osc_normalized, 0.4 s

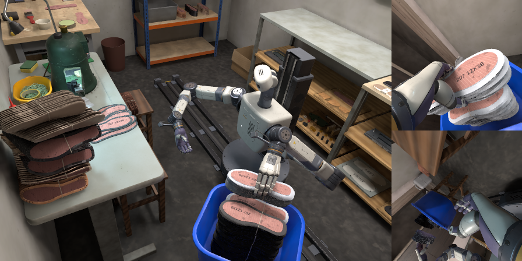R 518 -25 539, -3 95 31, 11 31 -94, 47, tips 15 16 124, 21 78 125, 4 78 125, -13 78 122, -28 80 110. L 421 496 755, 22 19 -96, -71 -65 -29, 82, tips 15 -4 125, 21 -109 123, 4 -92 126, -13 -94 122, -28 -104 103. Base. Camera 1037 1073 1706, -35 -67 -65, -91 42 6

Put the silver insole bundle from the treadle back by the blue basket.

[0.000, 0.000, 0.000, 0.000, 0.000, 0.000, 0.03, 0.000, 0.000, 0.000, 0.000, 0.000, 0.000, 0.000, 0.000, 0.000, 0.000, 0.000, 0.000, 0.000, 0.000, 0.000, -0.081, 0.044, -0.159, -0.076, 0.069, 0.026, -0.39, 0.000, 0.000, 0.000, 0.000, 0.000, 0.000, 0.000, 0.000, 0.000, 0.000, 0.000, 0.000, 0.000, 0.000, 0.000, 0.000, 0.000, 0.000]
